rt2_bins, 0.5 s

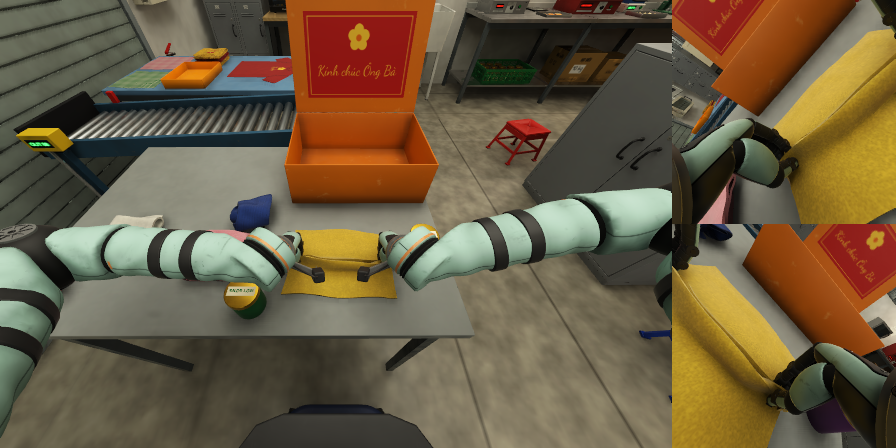R 480 -107 19, 2 0 -100, 100 0 2, 2, tips 12 25 105, 18 40 105, 4 40 105. L 480 92 19, 2 0 -100, -100 0 -2, 3, tips 18 -37 101, 20 -53 105, 6 -51 105. Base. Head 0 36. Camera 214 0 472, 64 0 -77, 0 -100 0

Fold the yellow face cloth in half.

0 126 128 151 128 134 128 255 128 128 128 128 128 128 128 128 128 126 128 151 128 134 128 255 128 128 128 128 128 128 128 128 128 128 128 128 128 128
